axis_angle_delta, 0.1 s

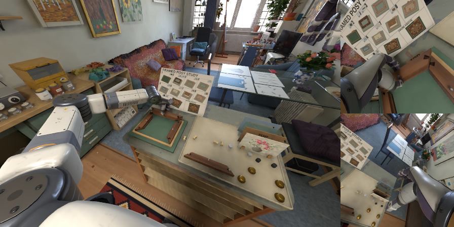R 591 -161 543, 0 0 -100, 100 0 0, 96, tips 15 -12 123, 21 106 124, 4 106 125, -13 107 122, -28 104 102. L 653 319 82, 0 -1 -100, -100 2 0, 30, tips 15 -24 124, 24 -69 125, 6 -69 125, -10 -43 56, -22 -42 51. Base. Head 25 41. Camera 126 36 594, 68 32 -66, 42 -91 0

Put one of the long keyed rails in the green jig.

right position: 0.0 0.0 0.0
left position: 0.1 0.2 -1.4; rotation: 0.19 0.07 0.98 1.6; gripper: 1.5; thumb: 0.1 -2.2 -0.6; index: -0.1 1.1 -0.3; middle: -0.1 1.2 -0.4; ring: 0.0 0.0 0.0; little: 0.1 0.1 0.1
